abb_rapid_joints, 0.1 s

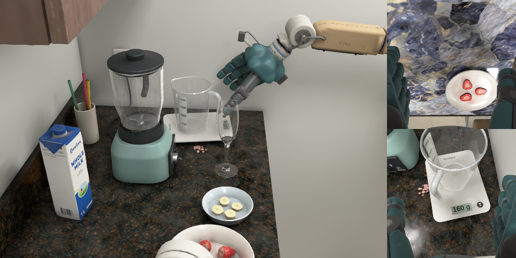R joints 8 76 93 -109 55 -79, 593 -592 143, 67 -1 -74, -6 -100 -4, 156, tips 0 -97 180, 43 92 184, 14 92 184, -14 92 184, -43 92 184. L joints 54 16 64 18 -116 100, 653 242 60, 0 0 -100, 0 -100 0, 156, tips 0 97 180, 43 -93 183, 14 -93 183, -14 -93 183, -43 -93 183. Torso joints 553. Camera 610 556 723, 7 -85 -52, -100 -8 -1
T_ROB_R: MoveAbsJ [7.9,76.3,92.8,-108.5,55.2,-79.2], vmax, fine, tool0;
T_ROB_R: g_MoveTo 156.4;
T_ROB_R: Set_thumb [0.0,-96.8,179.8];
T_ROB_R: Set_index [42.7,92.2,183.7];
T_ROB_R: Set_middle [14.2,92.2,183.7];
T_ROB_R: Set_ring [-14.2,92.2,183.7];
T_ROB_R: Set_little [-42.7,92.2,183.7];
T_ROB_L: MoveAbsJ [53.9,15.8,64.2,18.2,-115.8,99.6], vmax, fine, tool0;
T_ROB_L: g_MoveTo 156.4;
T_ROB_L: Set_thumb [0.0,96.6,180.2];
T_ROB_L: Set_index [42.7,-93.4,183.4];
T_ROB_L: Set_middle [14.2,-93.4,183.4];
T_ROB_L: Set_ring [-14.2,-93.4,183.4];
T_ROB_L: Set_little [-42.7,-93.4,183.4];
Set_torso [553.0];

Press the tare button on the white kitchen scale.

T_ROB_R: MoveAbsJ [2.2,83.5,96.1,-102.8,52.4,-79.5], vmax, fine, tool0;
T_ROB_R: Set_thumb [0.0,-96.8,180.0];
T_ROB_R: Set_index [42.7,93.5,183.5];
T_ROB_R: Set_middle [14.2,93.5,183.5];
T_ROB_R: Set_ring [-14.2,93.5,183.5];
T_ROB_R: Set_little [-42.7,93.5,183.5];
T_ROB_L: MoveAbsJ [54.0,15.7,64.0,18.2,-115.7,99.6], vmax, fine, tool0;
